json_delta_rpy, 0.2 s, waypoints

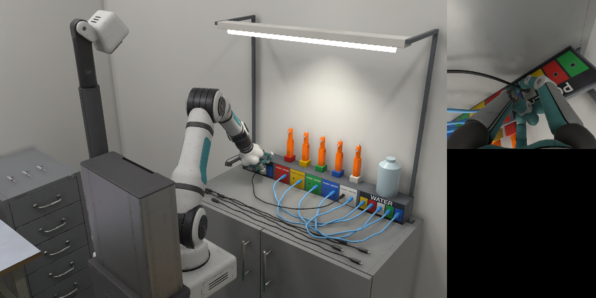R 700 287 41, 54 3 -84, 84 5 54, 39, tips 0 28 100, 8 -3 144, 16 22 108, -16 22 108, -10 -4 145. Base. Camera -586 -857 875, 63 67 -39, 72 -70 -3

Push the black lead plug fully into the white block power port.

{"arm": {"position": {"x": 3.4, "y": 0.6, "z": 1.5}, "rotation": {"roll": 0.1, "pitch": -0.4, "yaw": 0.1}, "thumb": {"thumb_x": 0.0, "thumb_y": -0.2, "thumb_z": -0.5}, "index": {"index_x": 11.0, "index_y": -4.0, "index_z": 0.0}, "middle": {"middle_x": 0.1, "middle_y": -0.1, "middle_z": 0.6}, "ring": {"ring_x": 0.0, "ring_y": 0.2, "ring_z": 0.2}, "little": {"little_x": -10.2, "little_y": -3.6, "little_z": -0.5}}, "base": {"forward": -0.1, "left": 0.0, "turn_left": 0.0}}
